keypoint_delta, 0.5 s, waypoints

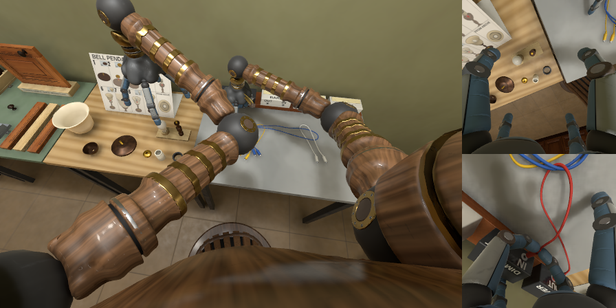R 34 756 695, 2 98 18, -99 0 13, 3, tips 0 -11 163, 130 0 169, 0 11 164, -132 0 168. L -276 512 514, 0 100 0, 98 0 18, 195, tips 0 110 179, 110 0 179, 0 -110 179, -110 0 179. Base. Camera 799, 0 88 47, 100 0 0

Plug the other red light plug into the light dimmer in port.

R502503505494500494503500493t500503498i502500498m500496497r499500500 L500500500 B500500500
